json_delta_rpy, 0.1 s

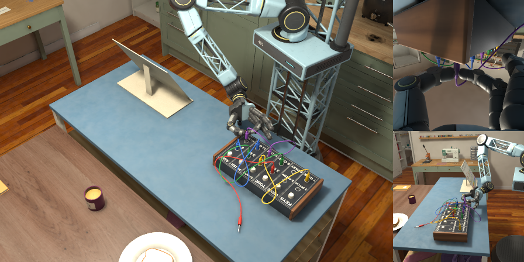R 502 284 107, 44 89 -9, -90 45 3, 5, tips 0 -19 158, 30 94 176, 0 10 160, -30 94 176. Base. Camera 1332 1197 1325, -38 -60 -70, -84 54 0

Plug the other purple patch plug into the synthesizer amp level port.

{"arm": {"position": {"x": -0.3, "y": -0.3, "z": -2.8}, "grip": 0.00, "middle": {"middle_x": 0.0, "middle_y": -1.0, "middle_z": -1.0}}}
